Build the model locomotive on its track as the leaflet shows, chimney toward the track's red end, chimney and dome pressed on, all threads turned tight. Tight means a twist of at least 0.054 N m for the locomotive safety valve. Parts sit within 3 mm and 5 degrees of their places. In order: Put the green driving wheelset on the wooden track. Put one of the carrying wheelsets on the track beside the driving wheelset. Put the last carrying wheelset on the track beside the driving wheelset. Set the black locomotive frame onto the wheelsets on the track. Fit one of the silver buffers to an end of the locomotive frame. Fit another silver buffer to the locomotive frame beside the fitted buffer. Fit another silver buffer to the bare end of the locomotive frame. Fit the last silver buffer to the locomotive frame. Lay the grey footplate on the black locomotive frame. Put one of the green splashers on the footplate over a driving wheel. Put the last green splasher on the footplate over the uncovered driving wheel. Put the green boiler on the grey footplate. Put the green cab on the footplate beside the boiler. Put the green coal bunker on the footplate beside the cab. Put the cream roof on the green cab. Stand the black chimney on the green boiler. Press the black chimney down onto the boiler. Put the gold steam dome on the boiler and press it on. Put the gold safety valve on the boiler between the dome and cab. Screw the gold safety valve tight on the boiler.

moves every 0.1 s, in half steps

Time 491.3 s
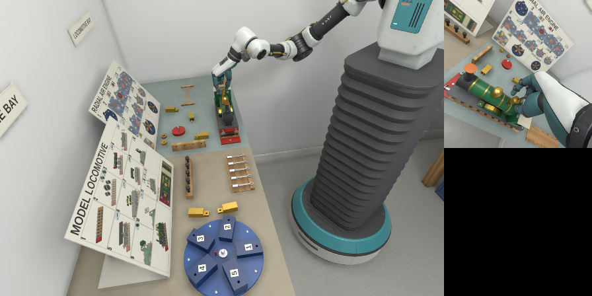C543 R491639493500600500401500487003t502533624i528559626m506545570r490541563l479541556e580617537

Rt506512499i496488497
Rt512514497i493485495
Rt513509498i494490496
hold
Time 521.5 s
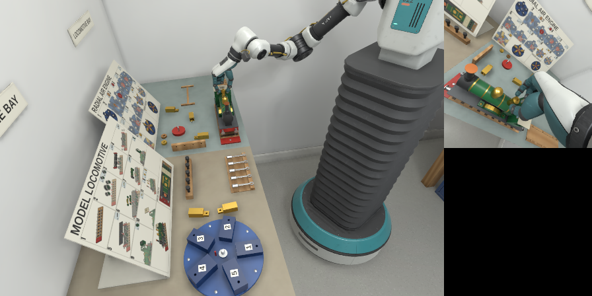C543 R491639493500600500401500487012t516527625i515565626m507545570r490540563l478541557e580617537

hold
Rm500500502
Rt499501500m499499504r500500502l500499502
Rl501498503
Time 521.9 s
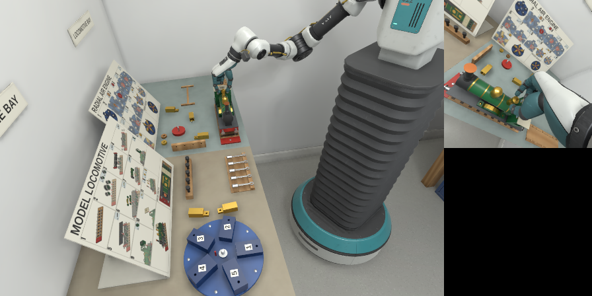C543 R491639493500600500401500488011t515528625i515565626m506544572r490540564l478540558e580617537

Rt499494500i499507500m500499503r500500502
Rt500482500i500519500
Rt500476499i500525499m500500501r500500501
Rt500481499i500519499
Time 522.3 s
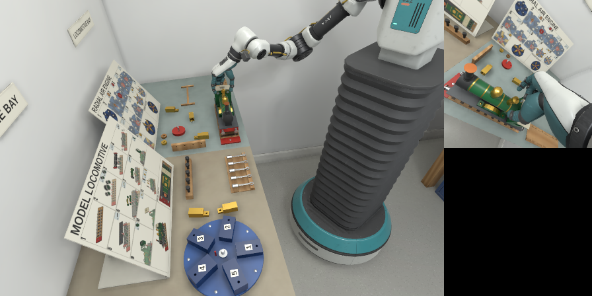C543 R491639493500600500401500488039t515510625i515585626m506543574r490540566l479539560e580617537

hold
Rt500496500
hold
hold
R501490498
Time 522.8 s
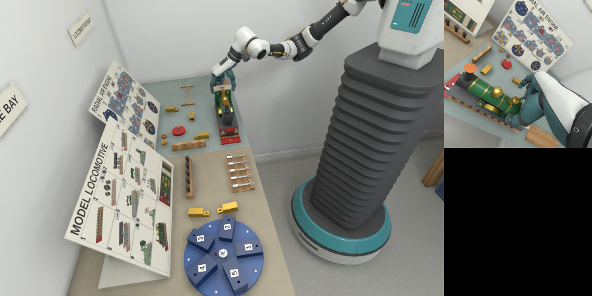C543 R491639493500600500401500488049t515503624i515591625m506543574r490540566l479539560e580617537

R501470498
R503454500500498500500
R503454500500496500500
R501464498500492500500
